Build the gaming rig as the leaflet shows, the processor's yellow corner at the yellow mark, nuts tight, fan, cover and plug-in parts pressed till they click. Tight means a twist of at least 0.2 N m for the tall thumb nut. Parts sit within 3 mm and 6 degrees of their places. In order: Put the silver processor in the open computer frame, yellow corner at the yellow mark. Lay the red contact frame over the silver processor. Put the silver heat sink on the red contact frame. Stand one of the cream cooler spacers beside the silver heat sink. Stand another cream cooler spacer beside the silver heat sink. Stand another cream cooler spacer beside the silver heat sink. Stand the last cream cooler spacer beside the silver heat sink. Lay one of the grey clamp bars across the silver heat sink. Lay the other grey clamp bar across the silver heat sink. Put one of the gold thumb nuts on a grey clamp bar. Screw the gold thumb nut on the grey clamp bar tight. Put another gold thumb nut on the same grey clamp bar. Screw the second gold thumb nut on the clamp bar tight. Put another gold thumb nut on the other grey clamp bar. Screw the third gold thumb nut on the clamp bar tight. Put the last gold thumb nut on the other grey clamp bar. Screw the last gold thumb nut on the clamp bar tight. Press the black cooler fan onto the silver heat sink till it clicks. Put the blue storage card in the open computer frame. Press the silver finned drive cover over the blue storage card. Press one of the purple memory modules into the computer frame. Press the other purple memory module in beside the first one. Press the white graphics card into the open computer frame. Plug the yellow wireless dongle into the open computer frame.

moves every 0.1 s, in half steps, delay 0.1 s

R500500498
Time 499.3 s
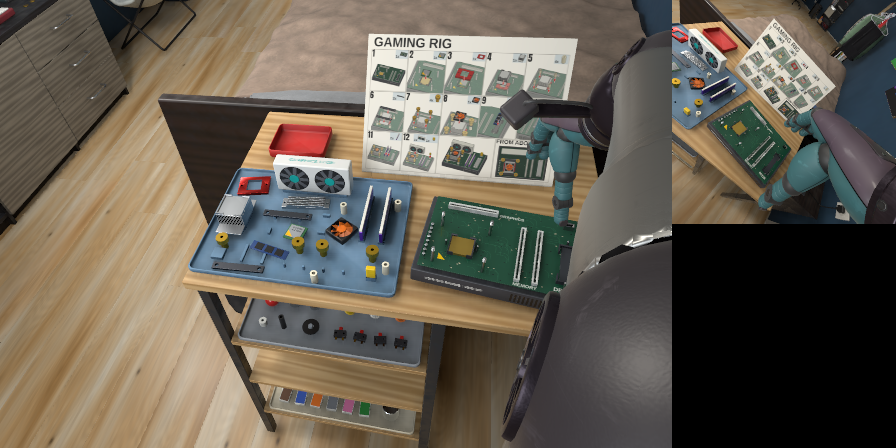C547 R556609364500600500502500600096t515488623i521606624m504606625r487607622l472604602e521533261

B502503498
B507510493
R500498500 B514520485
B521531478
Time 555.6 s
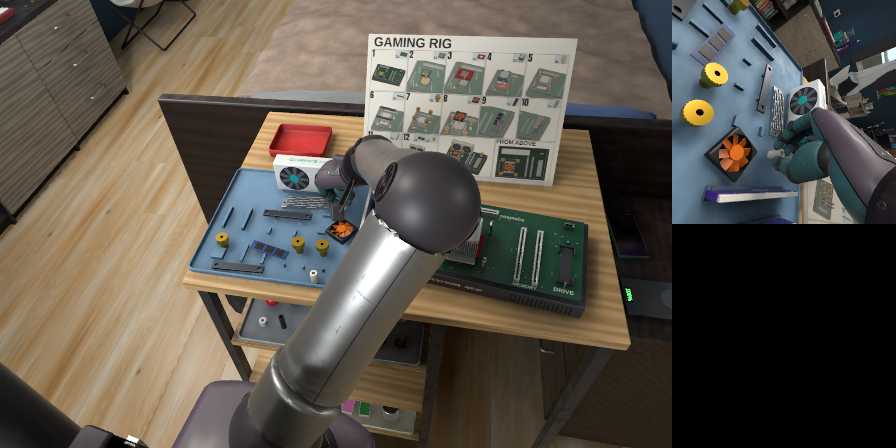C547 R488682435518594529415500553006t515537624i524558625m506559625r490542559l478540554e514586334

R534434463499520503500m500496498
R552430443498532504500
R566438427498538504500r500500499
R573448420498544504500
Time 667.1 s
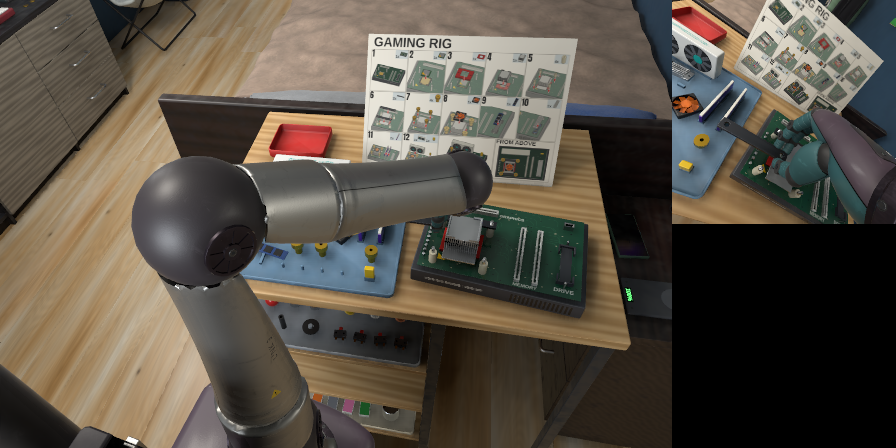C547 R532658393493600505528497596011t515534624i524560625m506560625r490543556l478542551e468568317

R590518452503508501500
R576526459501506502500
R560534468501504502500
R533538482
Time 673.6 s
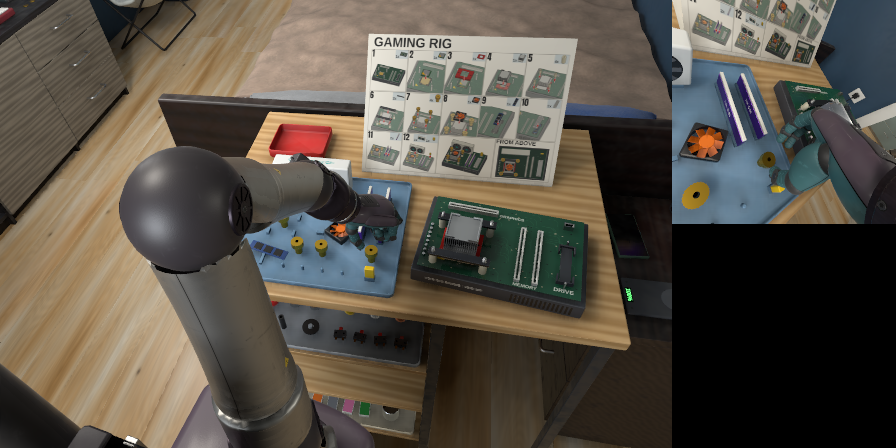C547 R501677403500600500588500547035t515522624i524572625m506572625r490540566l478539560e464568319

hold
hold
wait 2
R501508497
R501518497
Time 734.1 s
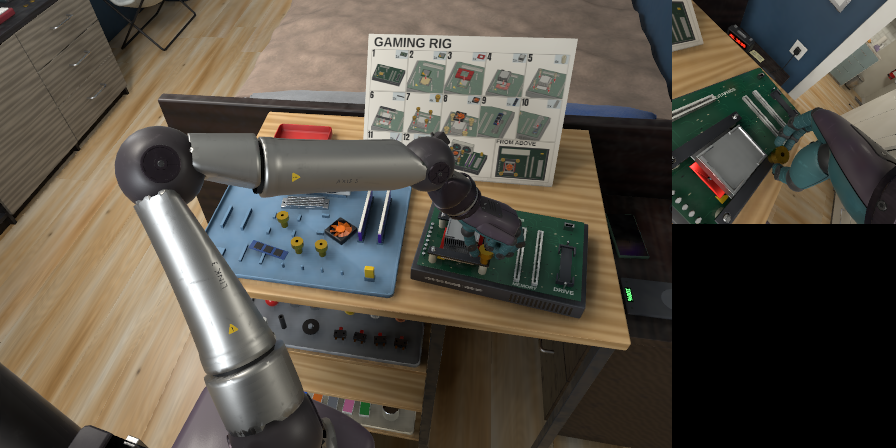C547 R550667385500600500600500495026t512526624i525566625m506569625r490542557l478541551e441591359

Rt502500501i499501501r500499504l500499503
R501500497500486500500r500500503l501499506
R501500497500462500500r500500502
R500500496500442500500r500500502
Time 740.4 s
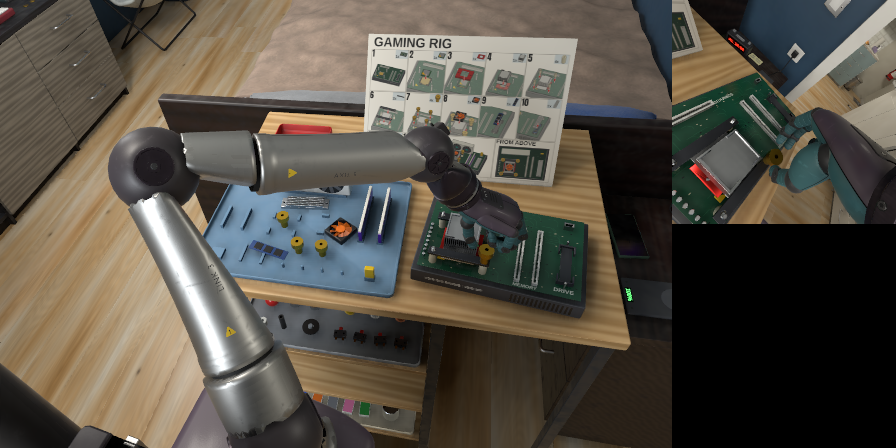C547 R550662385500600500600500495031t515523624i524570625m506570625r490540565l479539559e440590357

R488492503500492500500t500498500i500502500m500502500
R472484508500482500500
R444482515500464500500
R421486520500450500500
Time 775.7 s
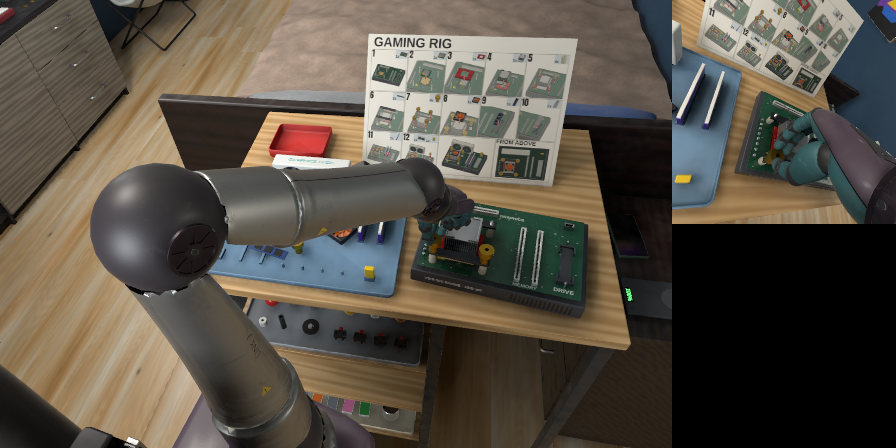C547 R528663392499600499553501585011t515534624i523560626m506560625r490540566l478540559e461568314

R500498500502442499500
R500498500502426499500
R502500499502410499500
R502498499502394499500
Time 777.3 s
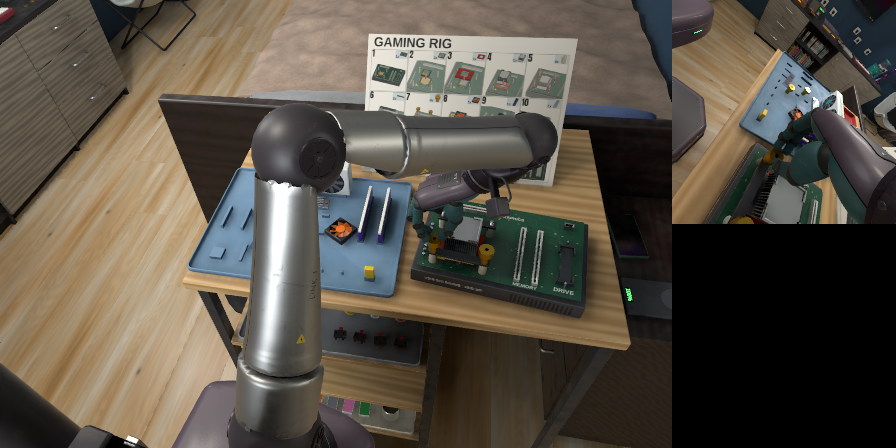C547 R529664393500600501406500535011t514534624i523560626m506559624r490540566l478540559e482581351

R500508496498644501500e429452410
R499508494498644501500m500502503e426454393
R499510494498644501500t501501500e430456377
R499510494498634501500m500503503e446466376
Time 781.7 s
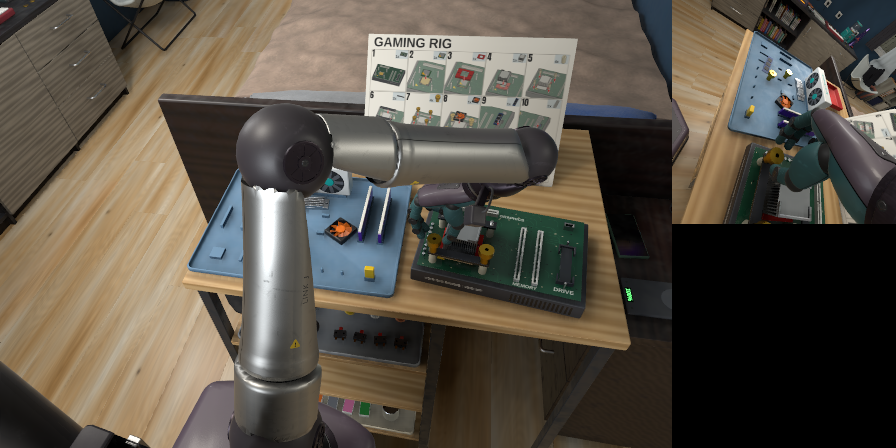C547 R529664393500600500414500551029t515525624i524569626m506569626r490540566l478540559e480579349

R499516498
R499514498
R501510497
hold
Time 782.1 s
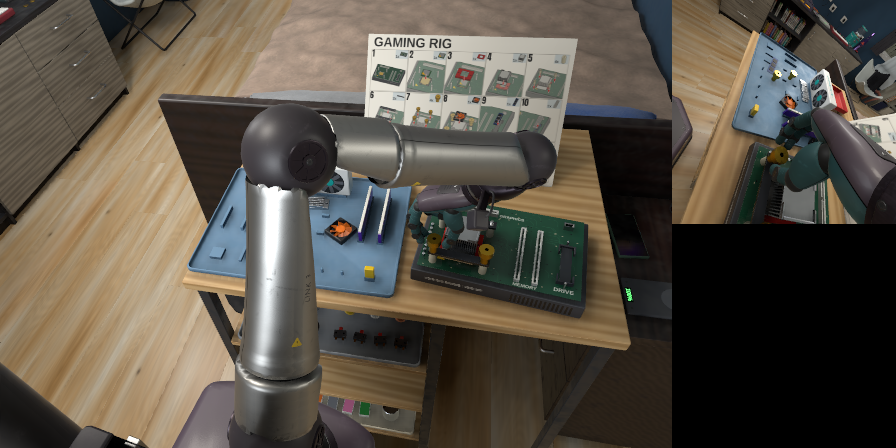C547 R529667392500600500413500550029t515525624i524569626m506569626r490540566l478540559e481580350

hold
hold
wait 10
Rt500505500i500494500m501495500
Rt500507500
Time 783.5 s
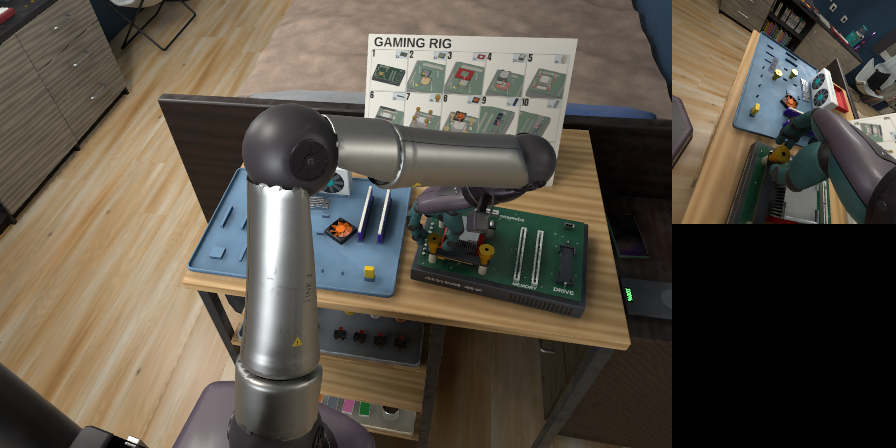C547 R529667392500600500413500550029t515525624i524568626m506569626r490540566l478540559e481580350

Rt501514496i499492498m500493497r500500499l501500499
Rt500502500i500493500m500494500r500500501l501499500
Rt500506498i499495499m500496499r501500500
Rt502520493i498489496m499490496r500500498l500500499
Rt504535485i497483493m499484492r500500497l500500497
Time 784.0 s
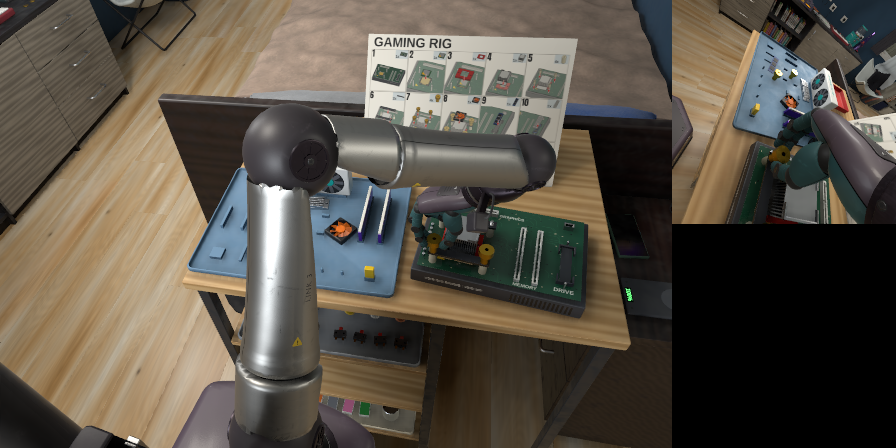C547 R529667392500600500413500550018t515529624i524562626m507563626r490540566l479539559e481580350

Rt504537482i497482492m499483491r500500497l501500497
Ri497482493m499483492r500500497l501501497
Rt503536483r500500497
Ri496481492m499482491r500500497l500500498
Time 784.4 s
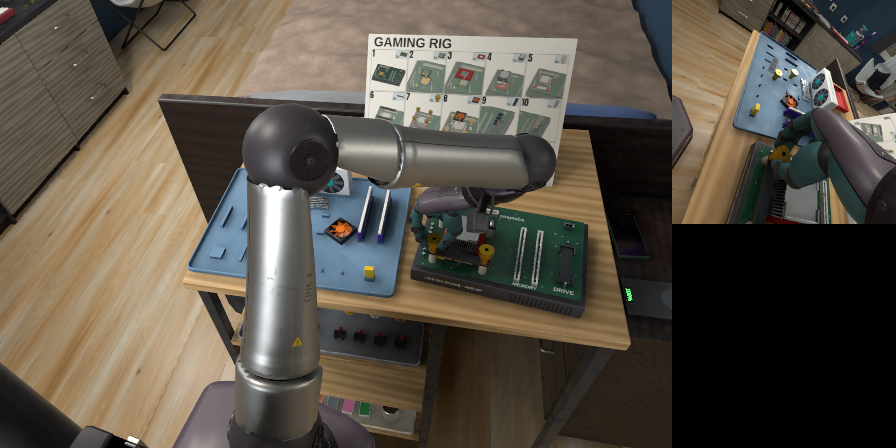C547 R529668392500600500414500550015t516532624i524561625m506563625r490540562l479539556e481580350

R500498500500514500500t503535483r500500497l500500498
R500498500500532500500
R500498500500546500500r500501498l500501498
R500496500502552499500e472482473
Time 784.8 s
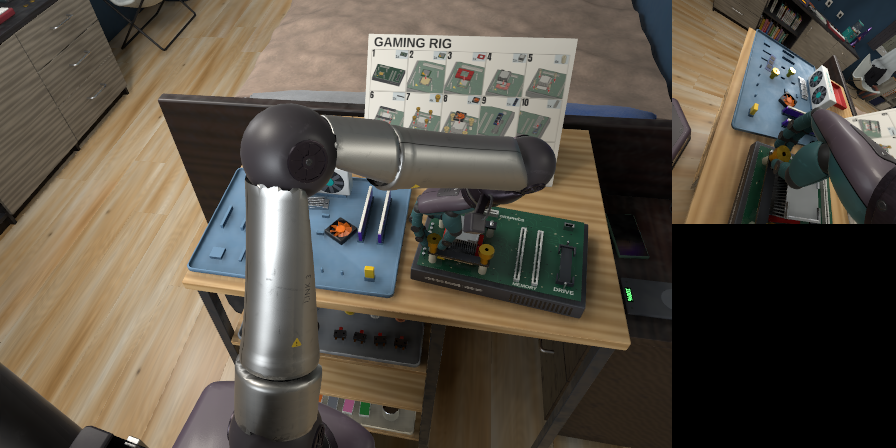C547 R529668392500600500417500556014t516532624i524561625m507563625r490540559l479540553e480580349

R500496500502554499500
R501496502502556499500i497483493r499501498l500501499
R501496502500556500500
R503496501500556500500
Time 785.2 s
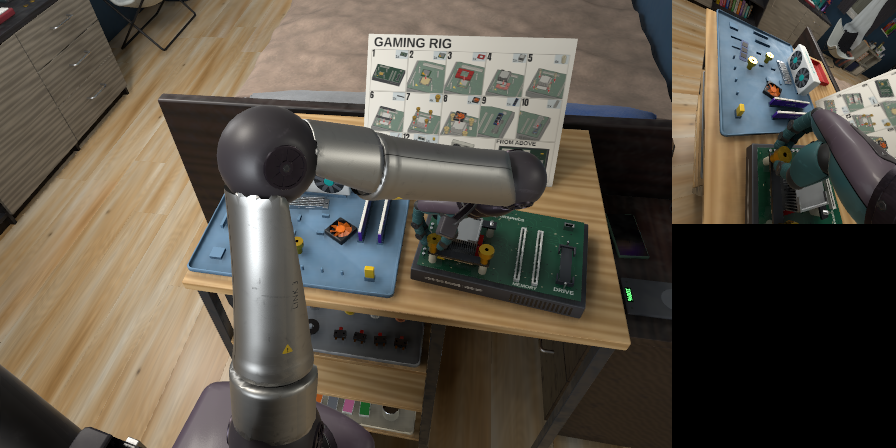C547 R528668392500600500437500578014t512532623i523559625m507564625r490541557l479541552e476577344

R503496501502556499500t509535483m498480490r500502499
R504496502502554499500e469482460
R504496502502540499500t512535483i498486494m497479490
hold
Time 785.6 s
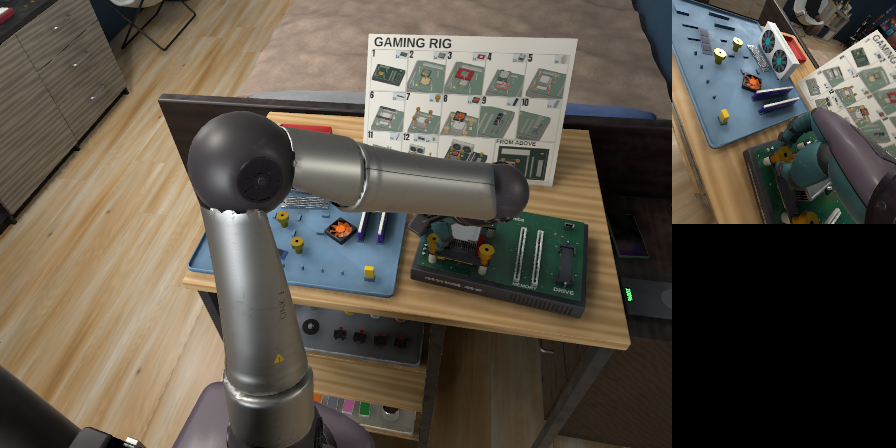C547 R528668392499600500464500593013t509533623i523558624m509564625r490543556l478542551e471573337

Rt514536483m496478490
hold
hold
R503496501500502500500t513536482i495485493m502483491
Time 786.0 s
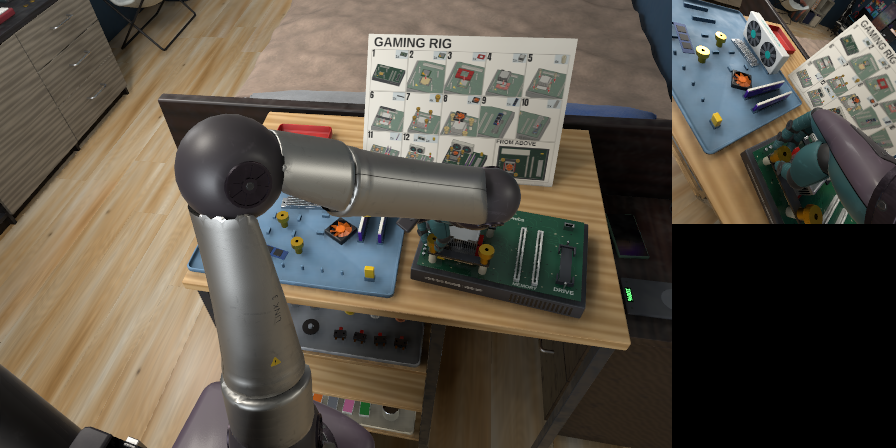C547 R528668392500600500473500596012t511533623i525558624m503562625r490543556l478542551e469573336

hold
hold
hold
hold
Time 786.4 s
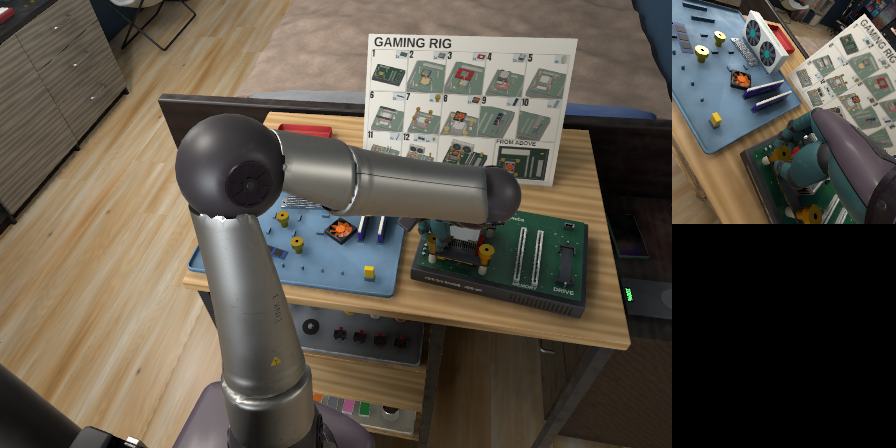C547 R528667392499600500473500596013t512533623i524560625m506562625r490543556l478542551e470573336

hold
Rt513536482i496482492
hold
hold
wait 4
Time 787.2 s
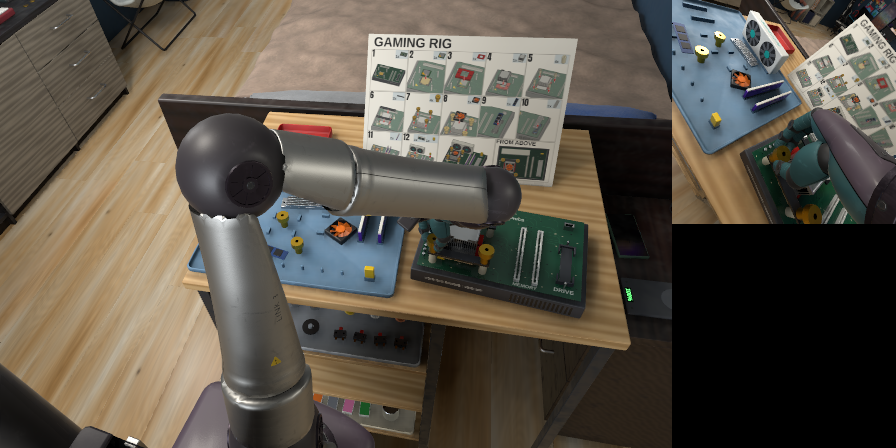C547 R528667392499600500473500596015t513532624i524561625m505562625r490543556l478542551e470573336

Rt508521492i498489496m500490495
Rt501502500i500499500m500499500
Rt500498500i500502500m500502500
Rt500496500i499504500m500504500
Rt501493500i499507500m500507500r500499502l500499502
Rt502494500i500507500m501507500r500498504
Rt502497500i500504500m501502500r500497505l500498505
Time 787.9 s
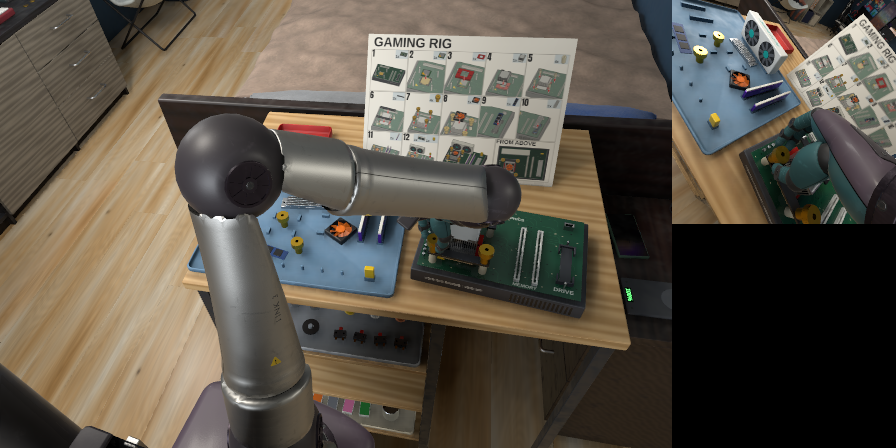C547 R528667392500600500473500596026t513526624i523567625m505568625r490542557l478541552e469573336

Rr500499506l500499503
R499500498500488500500i500499500
R499500498500460500500r500500504l501500502
R501500497500434500500
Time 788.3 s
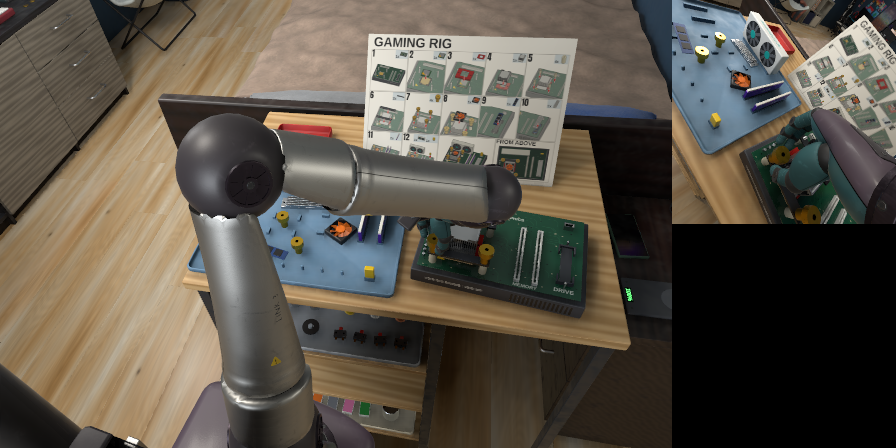C547 R528667392500600500471500596030t514524624i523569625m506569625r490541563l478540556e470573336

R501500497500416500500r500500502
R501500497500412500500l500500502e545532562
R501500497500410500500
R501500497500424500500
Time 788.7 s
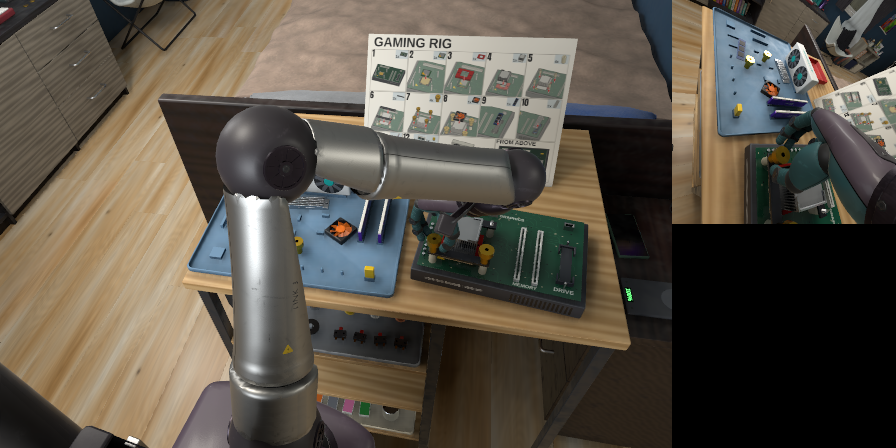C547 R528667392500600500431500572029t514524624i523569625m506569625r490540566l479539558e476577344

R501500497501450502500
R501498497
hold
hold
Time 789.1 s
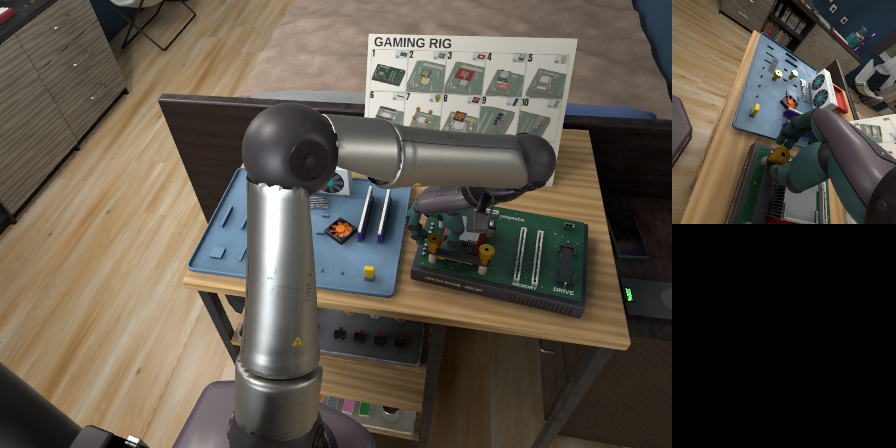C547 R529667392500600500413500549029t514524624i523569625m506569625r490541566l478539559e481580350

hold
Rt501510500i500489500m500490500
Rt501511500i500488500m500489500
Rt500511500i500494500m500493500
Rt500504499i499497499m500498499
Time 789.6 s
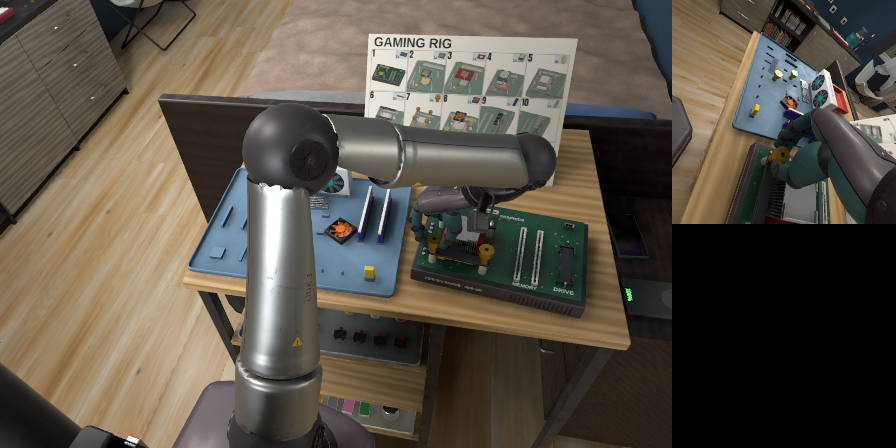C547 R528667392500600500413499550018t515529625i524562626m507563626r490541566l478539559e481580350

Rt502519493i498490496m499491495r500500498l501500499
Rt504532485i497483492m499484491r500500497l501500497
Rt505536482i497480491m499482490
Rt505537482i497480492m499481491r500500497
R499498498500508500500r500500497l500500498
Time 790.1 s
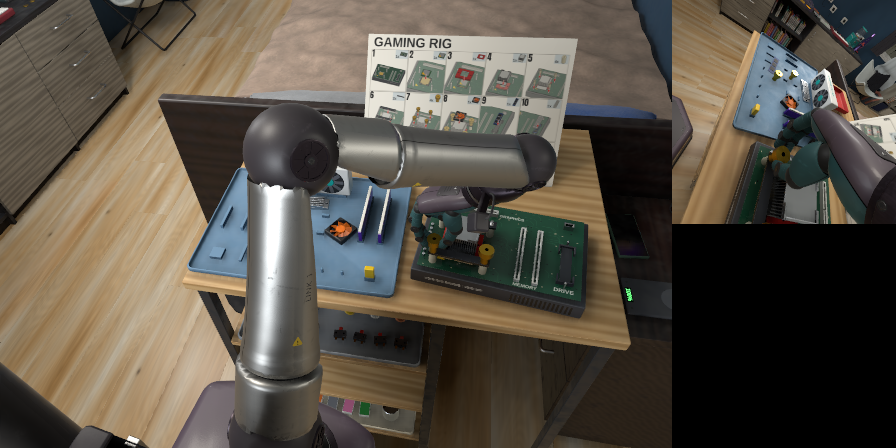C547 R529667392500600500413500550015t514532624i524560625m506562625r490540563l479539557e481580350

R499498498500524500500i495482493l500500498
R499498498500540500500r500500497l500501498
R499498498500550500500e474484476
R498498501500554500500t509535483m499480490r500501497l500501498
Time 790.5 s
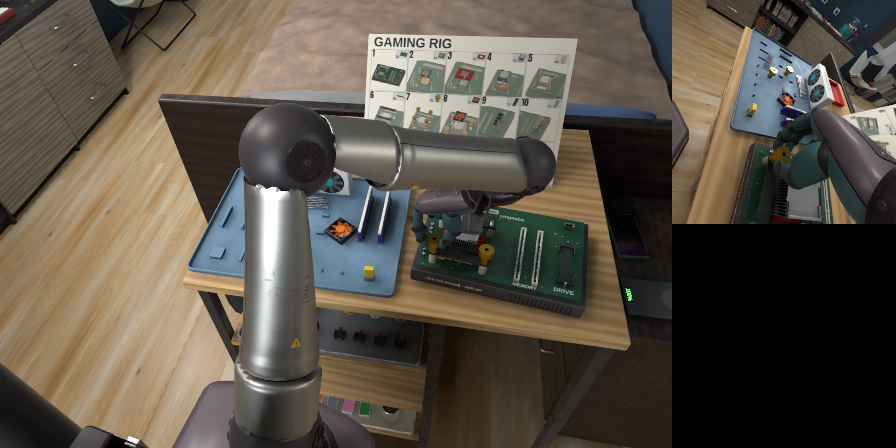C547 R529667392499600500419500558013t512532623i525558625m506563625r490540560l479540554e480579349

R501498502499556498500
R501498502501556497500
R502498503501556497500t513535483r500501498l500501498
R501498502502556499500
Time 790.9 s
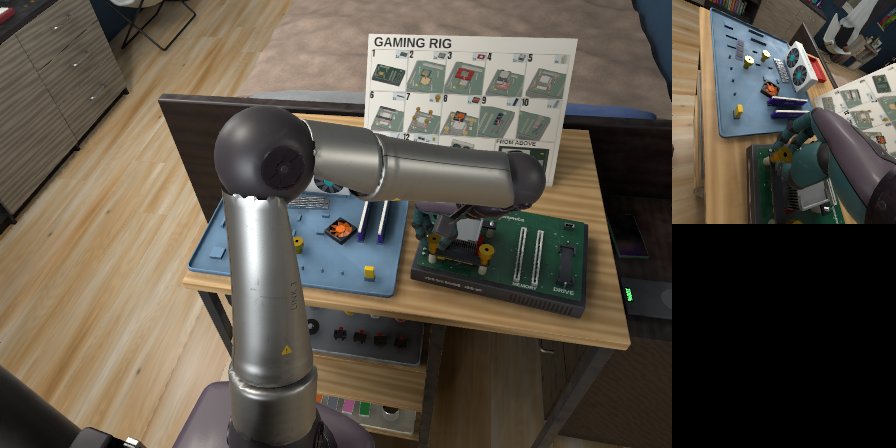C547 R528667392499600499440500580012t509532623i524557625m500561625r490541558l478541552e475576344

R502498503502556499500e467482461
R501498502502550499500t514536482m505480490r499502499
hold
hold
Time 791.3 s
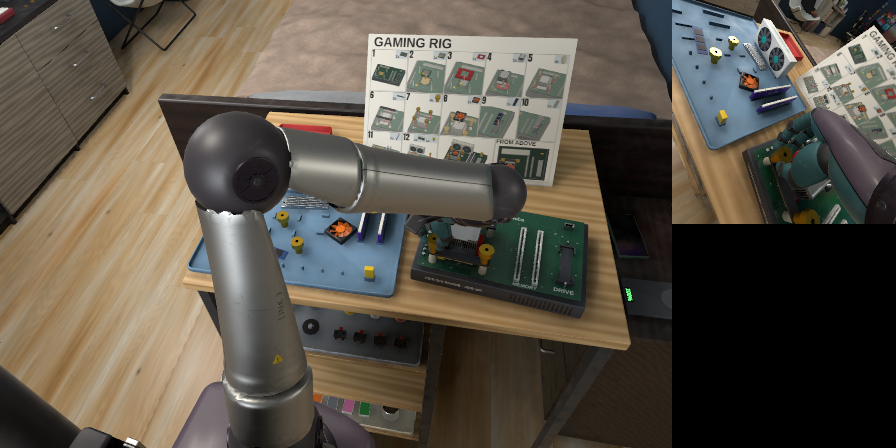C547 R528667392500600500467500594012t508532623i524557625m500562625r490542556l478542551e470573337

Rt516535483
R503498501500504500500
Rt517534485m502480490
hold
Rt517533485i496486494
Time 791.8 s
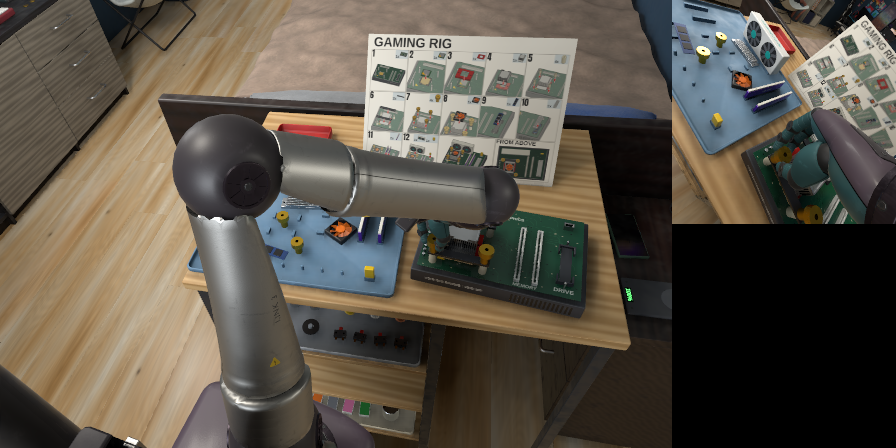C547 R528667392500600500473500596012t508532623i524557624m502562625r490543555l478542551e469572336

R505498501t516533485
Rt502529486i497486494m504478489
Rt493518491i498486494m504483492
Rt492514493
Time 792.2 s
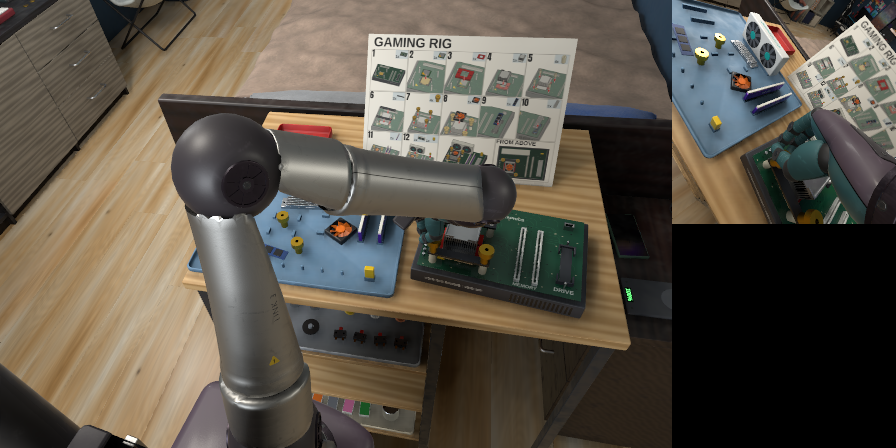C547 R527667393499600500473500596000t528550617i522556624m503558624r490543555l478542551e469573336

Rt492513494i498485494m500485493
Rt491511496i498486495m500486494
Rt490508497i498487496m500487495
Rt490505498i498489496m500489495
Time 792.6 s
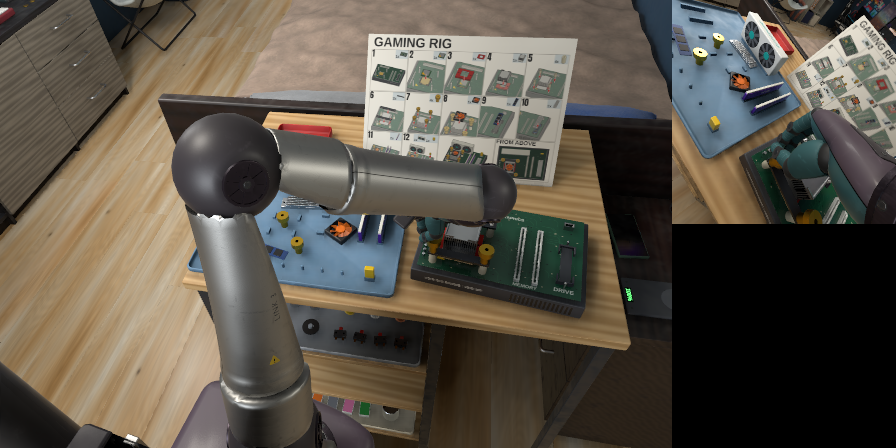C547 R527667393499600500474500596000t528550619i524556625m507558625r490543555l478542551e469572336

Rt489501500i498491497m499491496
Rt490498501i498493497m499492496
Rt489493502i499497498m499496497r500499502l500499501
R508500490t488484505i500505500m500504499r500499503l501499503
Rt489476506i501512500m500509500r500498508l501497506
Rt489473506i501512500m500510500r500498505l501499505
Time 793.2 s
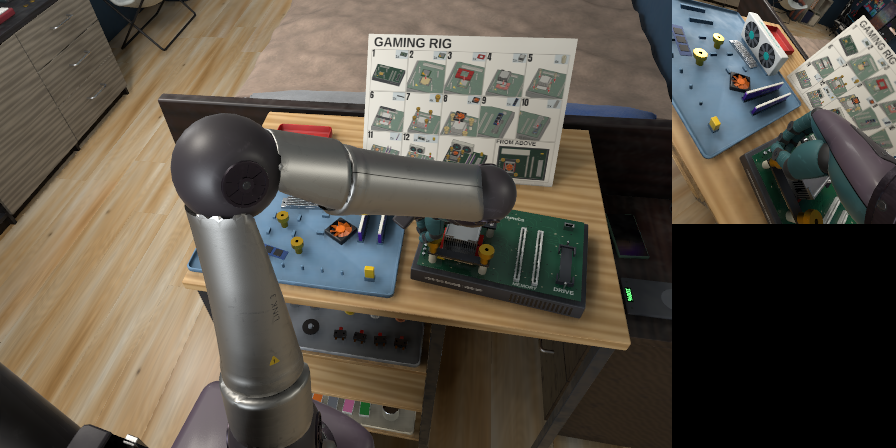C547 R527667393499600500474500596000t527550618i523559625m506561625r490542558l478541553e469572335

Rt486469506r500499503l500499503
Rt484467506m500503500r500500502l500500502
Rt482464505r500500502
R513502487499496498500t480461505r500500502l501500502
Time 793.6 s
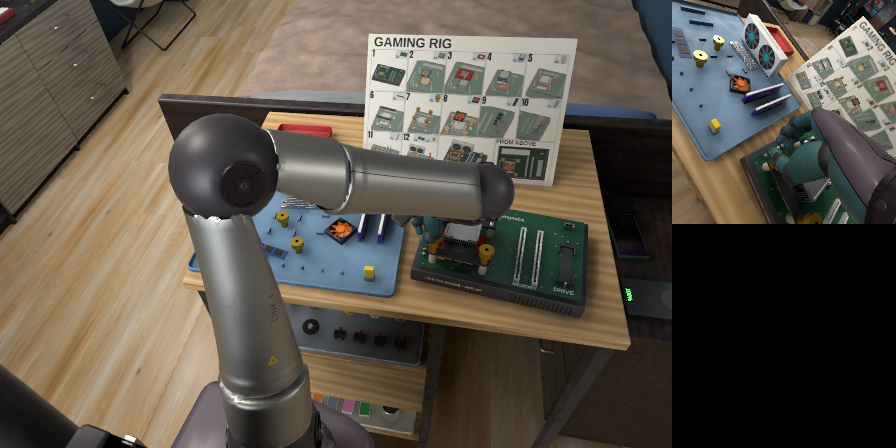C547 R526667394499600500474500597011t526543619i524569625m506570625r490541563l478539557e469572335

R516502488501474497500t477459503m500499500r500500502
R504502500500444500500t493493500l500500502
R501500502500422500500t505513500r500499501l500500501
R502500499500412500500t509518501e547534565
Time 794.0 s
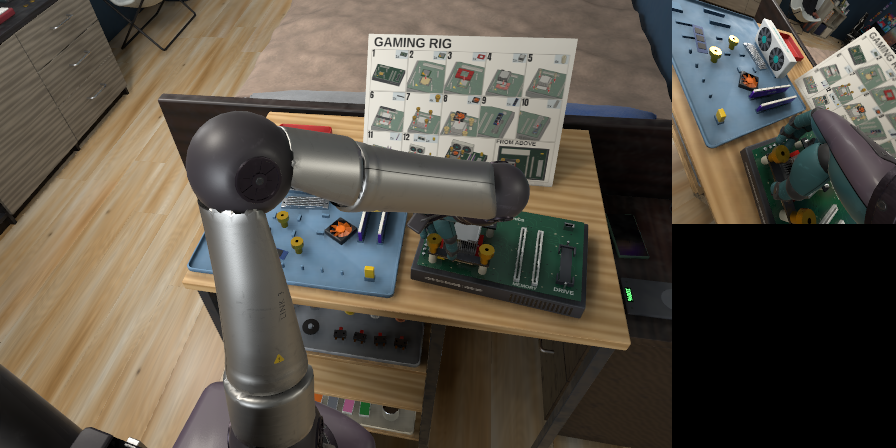C547 R529667392500600500457500590046t506507624i524569625m506569625r490541565l479539559e471574338

R501500497500410500500t507514500
R501500497501414502500
R499498498501438502500t502503500
R502498499501466502500
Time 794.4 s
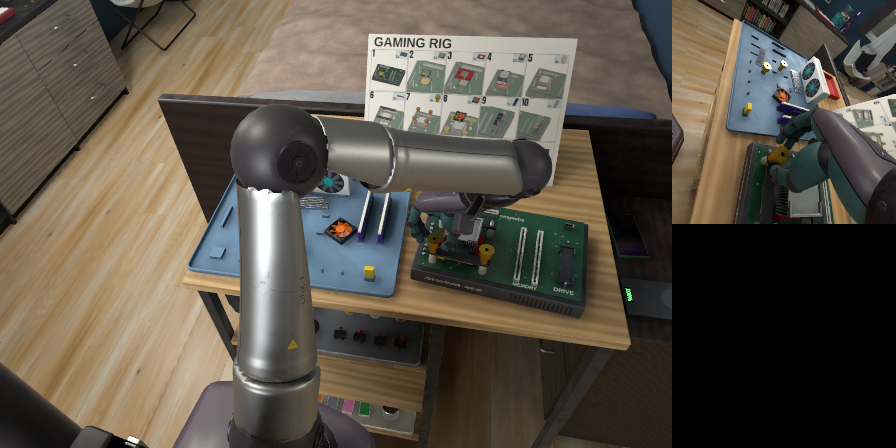C547 R529667392500600500418500558030t514524624i524569625m506569625r490540566l479539560e479579348

hold
hold
hold
Rt500510500i500491500m500490500
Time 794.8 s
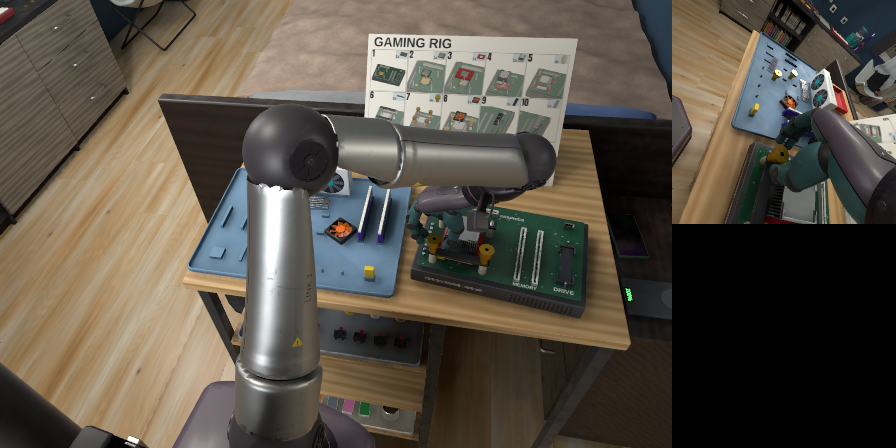C547 R529667393500600500413500550029t515525624i524569625m506569625r490540566l479539560e481580350

Rt500512500i500489500m500489500
Ri500489500m500493500
Rt501508497i499501499m500499498l500500499
Rt502522491i498495497m499492495r500500497l501500498
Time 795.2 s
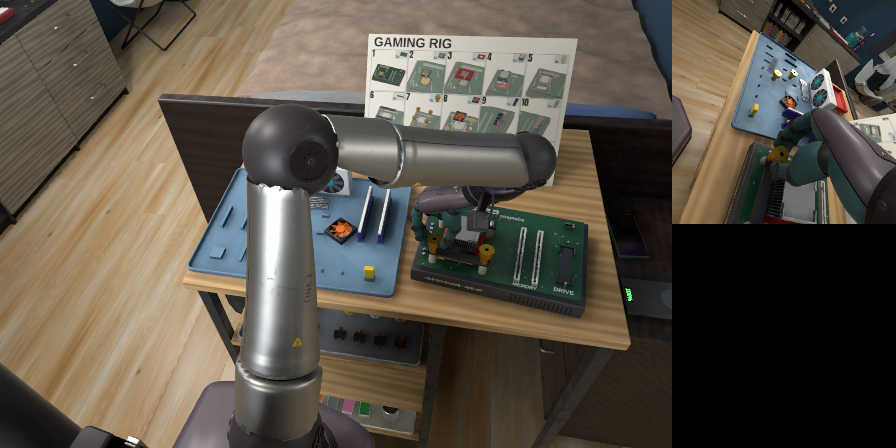C547 R529667393500600500413500550018t515529626i525561626m507563626r490540566l479539560e481580350

Rt503530486i497491495m499488493l501500497
Rt503525489m499489494r500500497
Rt503528488i498488496m500487494r500500497l501500497
R497498499500508500500t503531486i498486495m500485493r500500497
R497496499500524500500t503533485r500500497l500500498
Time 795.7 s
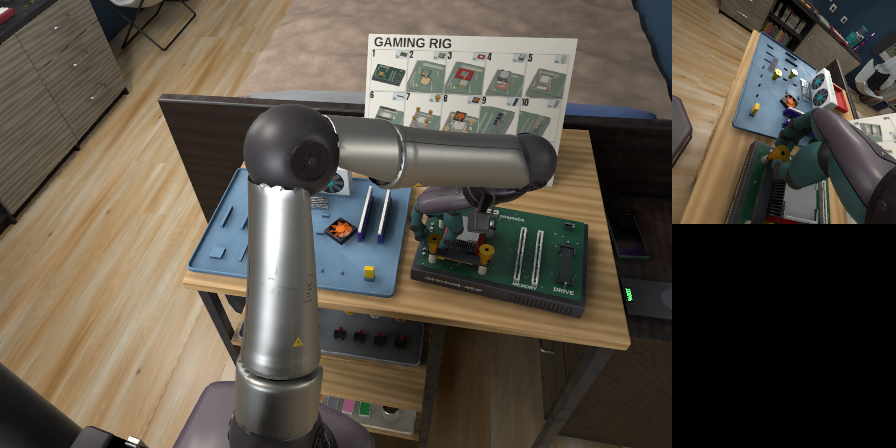C547 R529667392500600500413500550016t516532623i523562624m506563624r490540562l479539556e481581350

R499496498500540500500t504536483i497483494m499481492r500501497l500500498
R499496498500550500500l500501498e474482476
R499498498500554500500t505533485i498486495m498482492r500501498l500501498
R499498498500554500500t507536483i498485494m496480490r500501498
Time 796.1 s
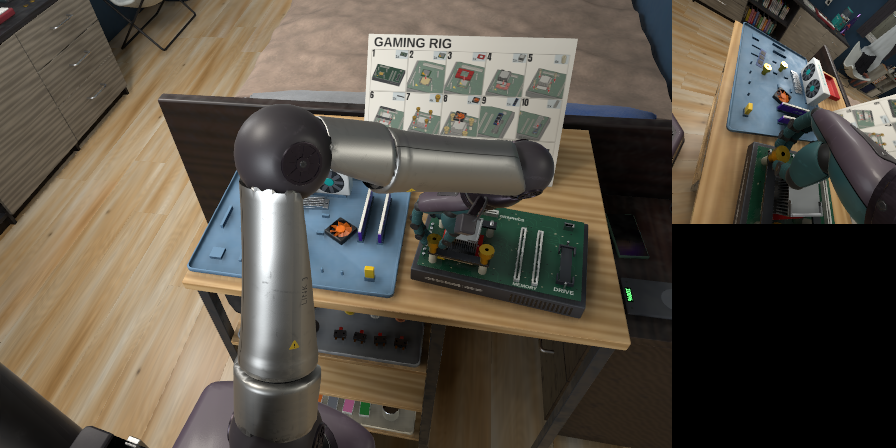C547 R529667392500600500424500565015t513532624i523561624m509563625r490540559l479539553e479579347

R500498500500554500500t509536483l500501499
R500498500502554499500t511536483i497487495r500501499l500501499
R500496500502554499500m501483492r500501499e467480461
R500496500502556499500
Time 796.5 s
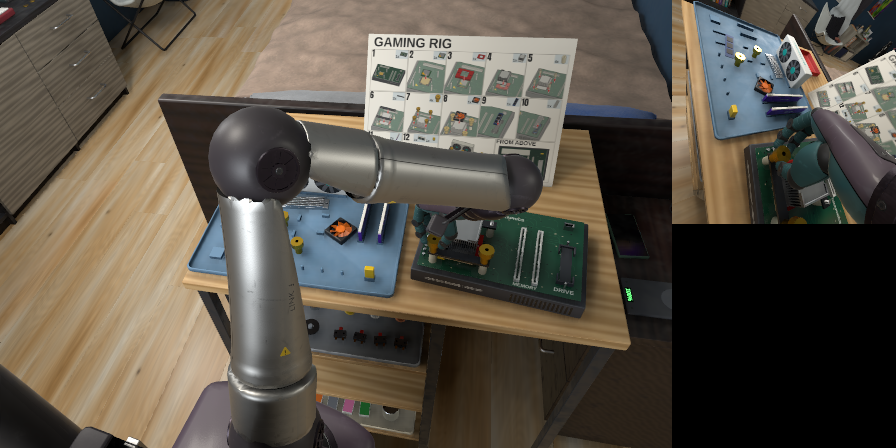C547 R529667392499600500447500585012t509533623i525559624m503561624r490541557l478541552e474575342

R500496500500548500500t515535483i496487494r499501499l500501499
R503496501500532500500
Rt519535483i496488495m501481490
hold
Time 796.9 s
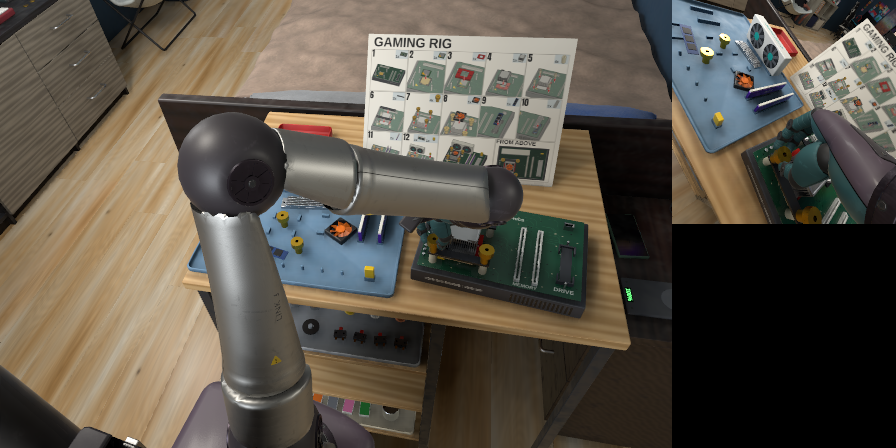C547 R528667392499600500471500596011t505534622i525557623m504563625r490542556l478542551e470573336

Rt521535483r500501500
hold
Rt520536482i497484493
R498498497
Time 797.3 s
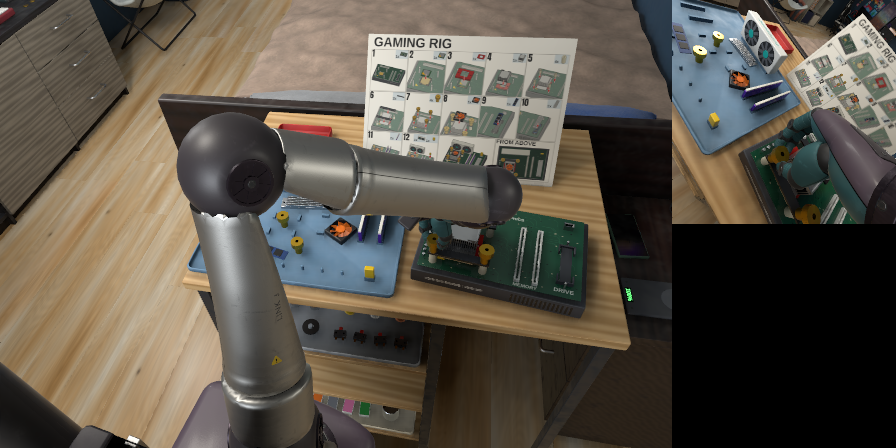C547 R529667392499600500474500596013t508533623i524561625m506561624r490543556l478542551e470573336

Ri496481492m500486493
hold
hold
Rt517534482i496479491
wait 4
Rt514528487i497482493m499490495
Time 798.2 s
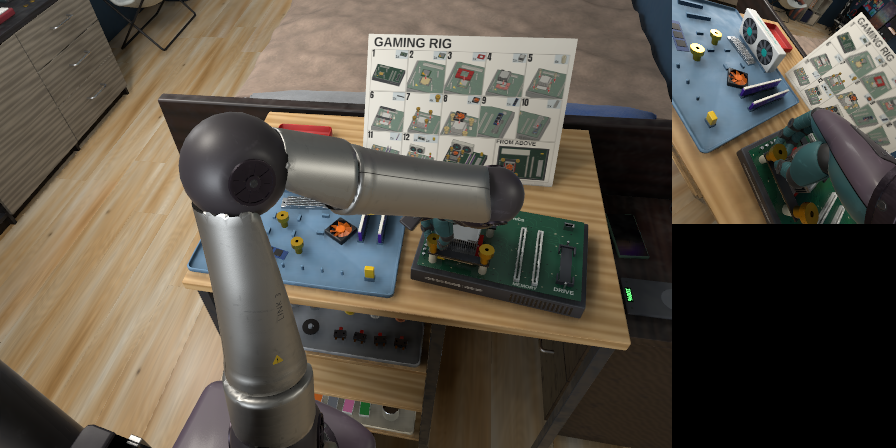C547 R530667392500600500474500597011t512534623i524563625m506558623r490543556l478542551e470573336

Rt506511497i499493498m499496499
Rt500499500i500501500m500501500
Rt500497500i499503500m501503500
Rt501496500i499505500m501504500
Rt503492500i499507500m501508500r500499502l500499501
Rt504492501m500509501r500498506l501498505
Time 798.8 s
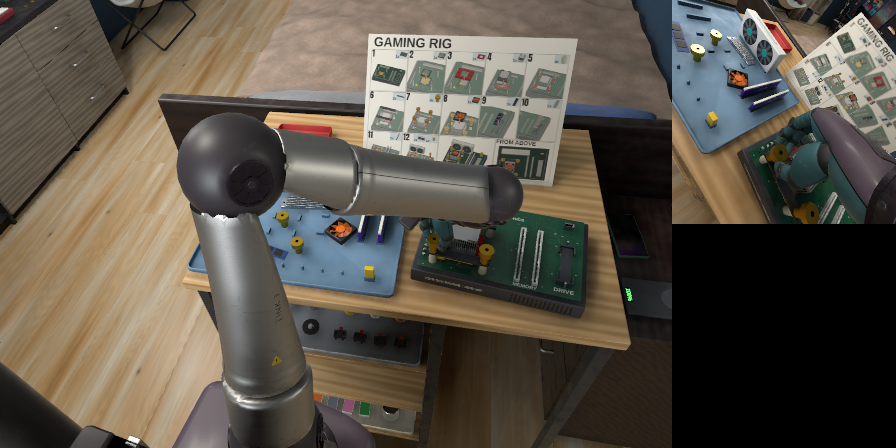C547 R529667392500600500474500597018t511531623i524567625m506562624r490543556l478542551e470573336

Rt504494501i500500501m500508501r500499504l500498504
R499498498499496498500t502499500i500498500m500502501r500497504l501498506
R499498498499474498500t501501500r500498504
R499498498500446500500l501500504
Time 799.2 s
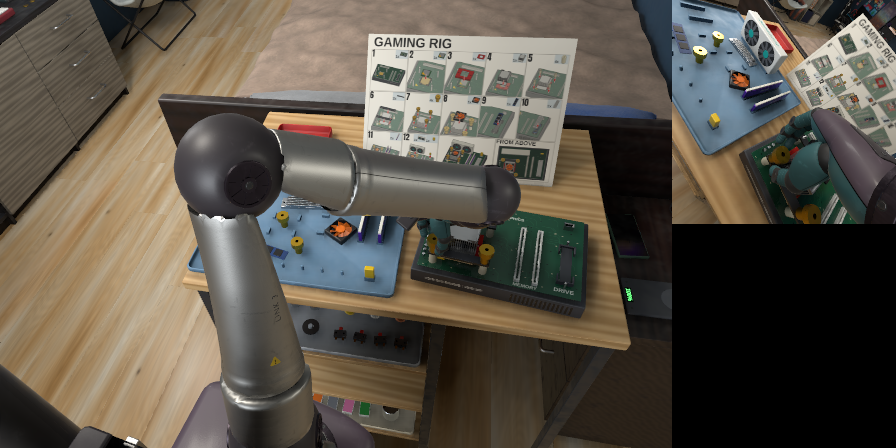C547 R528667392500600500474500596032t515523624i524570626m507571625r490541561l478540555e469573336

R502500499500422500500l501500502
R502502499500412500500r500500502l500500501e548534567
R502500499500410500500r500501502
R501500497501414502500
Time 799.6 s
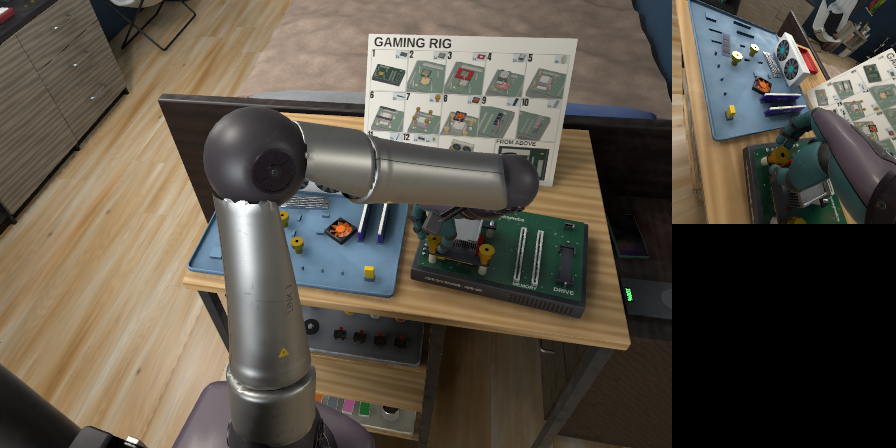C547 R528667392501600500440501580030t515524624i524569625m507569625r490539565l479539559e475576343

R501498497501438502500
R501500497501466502500
hold
hold
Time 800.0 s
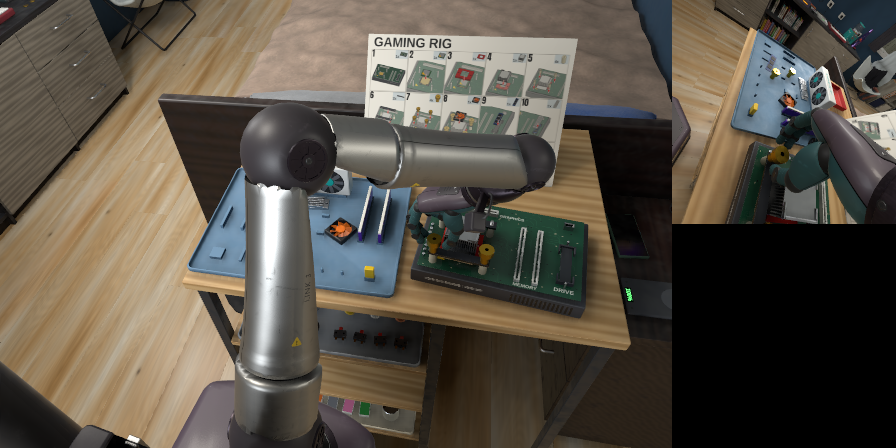C547 R529667392500600500414500551030t515524624i524569625m507569625r490540566l478539559e481580350

hold
Rt500504500i500496500m500496500
Rt500511500i500489500m500488500
R501498497t500511500i500489500
Rt500503499i500499499m499499499
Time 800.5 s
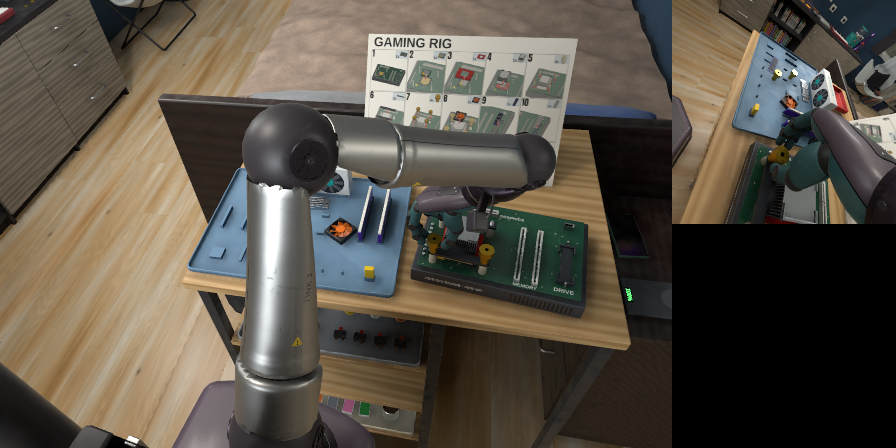C547 R529667392500600500413500550022t515528624i524565625m507565625r490540566l478539559e481580350

Rt501516494i499496497m499495496r500500498l501500498
Rt503530487i498489495m499488493r500500497
Rt504535483i497484494m499484492r500500497l501501497
Rt504533484r500500497
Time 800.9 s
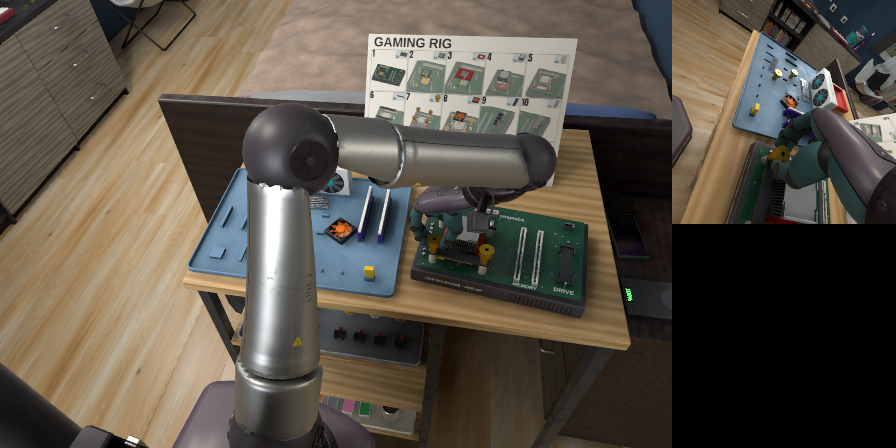C547 R529667392500600500413500550016t516532624i524562624m506563625r490540565l479539558e481580350

Rt504534484i497483494m499482492r500500497l501500498
R498496501500514500500r500500497l500500498
R498498501500532500500t503534484r500500497l500500498e481490488
R497498499500548500500l500500498
